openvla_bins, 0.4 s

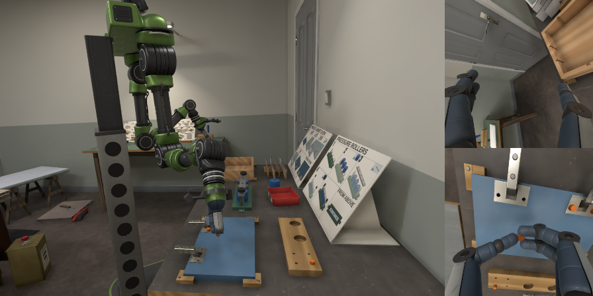R -13 243 683, 6 98 21, -13 -20 97, 0, tips 0 -10 129, 12 7 130, -12 8 131. L -49 -111 1582, 79 38 49, -26 92 -29, 126, tips 0 75 145, 12 -74 147, -12 -74 147. Base. Camera 443, -5 -98 -20

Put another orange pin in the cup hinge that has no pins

104 139 133 126 126 128 0 128 128 128 128 128 128 128 128 128 128 128 128 128 128 128 255 128 128 128 128 128 128 128 128 128 128 128 128
